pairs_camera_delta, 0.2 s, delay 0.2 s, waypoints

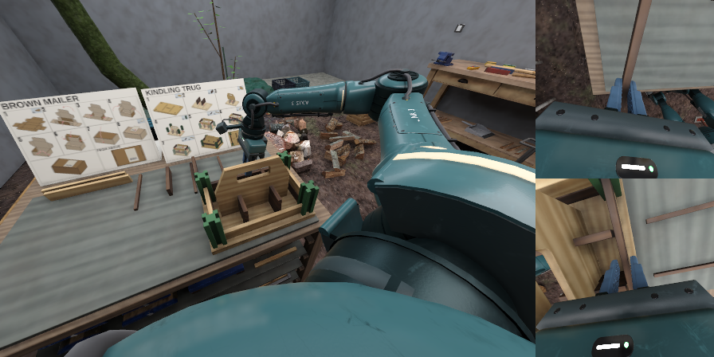R -67 -30 578, -19 77 61, -38 -63 67, 20. L -604 157 254, -4 58 82, 99 -9 10, 11. Base. Head -43 43. Camera 488, 0 -73 -68

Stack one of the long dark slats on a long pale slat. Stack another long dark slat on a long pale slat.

R: position x=+35 y=-61 z=-62 rotation rx=+1.1 ry=-4.3 rz=-6.4 | L: position x=+76 y=-63 z=-23 rotation rx=+0.0 ry=+9.1 rz=+8.1 grip=-11 | base forward=+0 left=+0 turn_left=+0.0
